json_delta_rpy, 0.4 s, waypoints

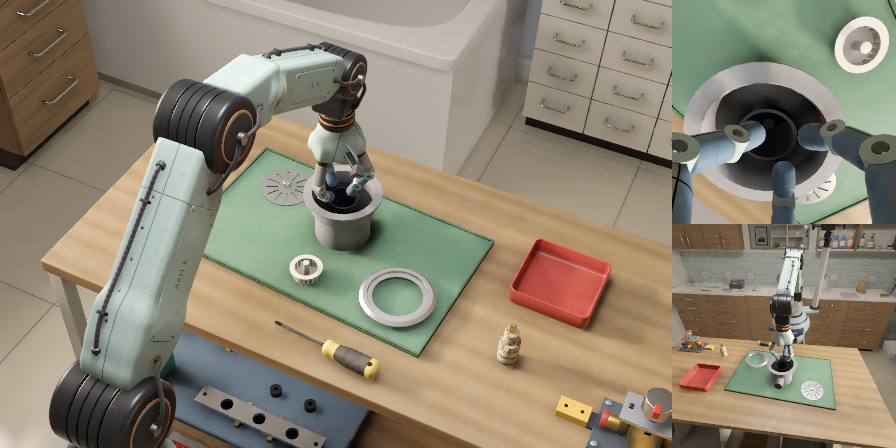R 532 -198 133, 1 0 -100, -2 100 0, 28, tips 0 -24 145, 18 10 144, -18 10 145. Base. Camera -659 -381 1277, 69 11 -71, 15 -99 0

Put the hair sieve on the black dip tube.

{"arm": {"position": {"x": -78.9, "y": 33.9, "z": -27.0}, "rotation": {"roll": 0.4, "pitch": 0.3, "yaw": 1.8}, "grip": 0.29, "thumb": {"thumb_x": 0.0, "thumb_y": -4.0, "thumb_z": 1.2}, "index": {"index_x": 6.4, "index_y": 3.7, "index_z": 1.7}, "middle": {"middle_x": -6.8, "middle_y": 4.1, "middle_z": 1.8}}, "base": {"forward": 0.0, "left": -0.1, "turn_left": 0.0}}
